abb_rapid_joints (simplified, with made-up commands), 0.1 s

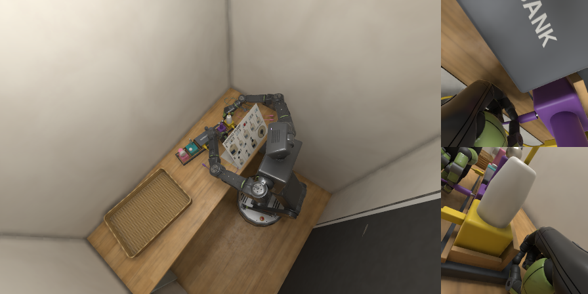R joints 61 62 -80 69 144 -44 -77, 544 -340 15, 14 31 -94, 64 70 32, 0, tips 18 40 104, 19 57 108, 7 43 75, -10 40 66, -21 39 59. L joints 69 -3 -79 57 95 -76 132, 453 -186 48, -32 -86 -39, 7 -43 90, 0, tips 16 -37 106, 19 -51 108, 7 -45 63, -10 -43 56, -22 -42 51. Torso joints 446. Base. Camera 42 524 1449, 26 -37 -89, -88 -46 -7
T_ROB_R: MoveAbsJ [60.7,62.3,-80.0,68.7,144.3,-43.5,-76.9], v10, fine, tool0;
T_ROB_R: g_MoveTo 0.0;
T_ROB_R: Set_thumb [17.9,39.9,103.9];
T_ROB_R: Set_index [18.7,56.7,107.7];
T_ROB_R: Set_middle [6.6,43.2,74.6];
T_ROB_R: Set_ring [-9.5,39.9,66.4];
T_ROB_R: Set_little [-21.4,39.1,59.4];
T_ROB_L: MoveAbsJ [69.3,-3.1,-78.7,57.0,95.3,-76.5,132.2], v10, fine, tool0;
T_ROB_L: g_MoveTo 0.0;
T_ROB_L: Set_thumb [16.3,-37.3,105.9];
T_ROB_L: Set_index [19.4,-50.8,107.9];
T_ROB_L: Set_middle [6.6,-44.6,63.0];
T_ROB_L: Set_ring [-10.1,-42.6,56.0];
T_ROB_L: Set_little [-21.8,-41.9,50.8];
Set_torso [446.4];
Set_base [0.0,0.0,0.0];

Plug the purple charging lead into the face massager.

T_ROB_R: MoveAbsJ [59.6,61.5,-79.8,67.8,144.9,-43.5,-78.1], v60, fine, tool0;
T_ROB_R: Set_thumb [17.8,35.5,107.3];
T_ROB_R: Set_index [18.6,56.8,107.8];
T_ROB_R: Set_middle [6.6,43.2,74.7];
T_ROB_R: Set_ring [-9.5,39.9,66.5];
T_ROB_R: Set_little [-21.4,39.2,59.2];
T_ROB_L: MoveAbsJ [70.2,-3.7,-79.8,55.2,96.9,-76.0,131.1], v80, fine, tool0;
T_ROB_L: Set_thumb [19.5,-52.2,97.8];
T_ROB_L: Set_index [22.2,-36.8,97.9];
T_ROB_L: Set_middle [6.6,-44.6,62.9];
T_ROB_L: Set_ring [-10.5,-42.1,56.5];
T_ROB_L: Set_little [-21.1,-41.0,51.5];
